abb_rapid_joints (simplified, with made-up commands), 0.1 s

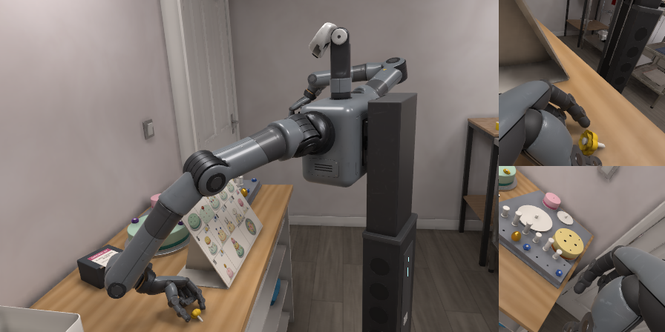R joints 75 127 -77 119 124 -49 -22, 458 -458 322, -1 0 -100, 90 43 -1, 22, tips 17 20 124, 26 73 125, 6 43 75, -13 40 67. L joints 46 80 -115 50 -29 91 63, 243 545 21, -70 3 -71, -8 99 12, 23, tips 17 -19 124, 26 -73 125, 6 -44 75, -13 -40 66. Torso joints 731. Base. Camera -424 1127 671, 58 -76 -29, -81 -58 -8
T_ROB_R: MoveAbsJ [75.3,126.7,-77.0,119.1,123.9,-49.5,-22.1], v10, fine, tool0;
T_ROB_R: g_MoveTo 22.1;
T_ROB_R: Set_thumb [16.9,19.5,123.5];
T_ROB_R: Set_index [25.9,72.7,124.6];
T_ROB_R: Set_middle [5.6,43.4,74.5];
T_ROB_R: Set_ring [-13.1,40.4,66.7];
T_ROB_L: MoveAbsJ [46.0,80.0,-115.4,49.8,-29.2,91.4,63.2], v10, fine, tool0;
T_ROB_L: g_MoveTo 23.1;
T_ROB_L: Set_thumb [17.5,-18.8,124.1];
T_ROB_L: Set_index [25.9,-73.0,125.2];
T_ROB_L: Set_middle [5.6,-43.8,74.9];
T_ROB_L: Set_ring [-13.1,-39.9,66.5];
Set_torso [731.2];
Set_base [0.0,0.0,0.0];

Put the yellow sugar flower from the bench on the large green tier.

T_ROB_R: g_MoveTo 22.8;
T_ROB_R: Set_thumb [17.2,19.5,123.5];
T_ROB_R: Set_index [26.3,72.7,124.6];
T_ROB_R: Set_middle [5.6,43.7,74.3];
T_ROB_R: Set_ring [-13.3,40.5,66.2];
T_ROB_L: MoveAbsJ [45.5,79.2,-115.3,49.0,-28.9,91.4,62.9], v40, fine, tool0;
T_ROB_L: g_MoveTo 23.2;
T_ROB_L: Set_thumb [17.4,-19.0,124.1];
T_ROB_L: Set_index [25.8,-73.0,125.2];
T_ROB_L: Set_middle [5.6,-43.9,74.5];
T_ROB_L: Set_ring [-13.3,-40.0,65.8];
